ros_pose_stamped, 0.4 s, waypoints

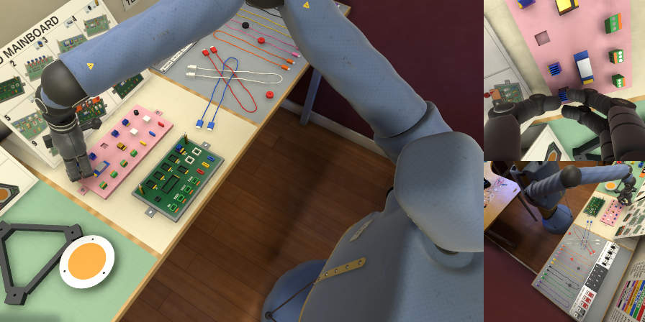R 855 188 768, 10 18 -98, -93 36 -3, 3, tips 0 -17 159, 15 12 160, -15 6 159. Base. Camera 233 352 1618, 27 -44 -85, -83 -56 3
pose: {position: {x: 0.8546, y: 0.1882, z: 0.7682}, orientation: {x: -0.564, y: 0.820, z: 0.044, w: 0.091}}
gripper: {position: 0.0030}
thumb: {thumb_x: 0.0000, thumb_y: -0.0165, thumb_z: 0.1590}
index: {index_x: 0.0152, index_y: 0.0119, index_z: 0.1604}
middle: {middle_x: -0.0152, middle_y: 0.0060, middle_z: 0.1595}
base: {forward: 0.0000, left: 0.0000, turn_left: 0.000}

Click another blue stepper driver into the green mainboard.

pose: {position: {x: 0.8544, y: 0.1883, z: 0.7622}, orientation: {x: -0.564, y: 0.819, z: 0.044, w: 0.091}}
gripper: {position: 0.0000}
thumb: {thumb_x: 0.0000, thumb_y: -0.0113, thumb_z: 0.1568}
index: {index_x: 0.0152, index_y: 0.0053, index_z: 0.1573}
middle: {middle_x: -0.0152, middle_y: 0.0040, middle_z: 0.1585}
base: {forward: -0.0002, left: 0.0001, turn_left: 0.000}
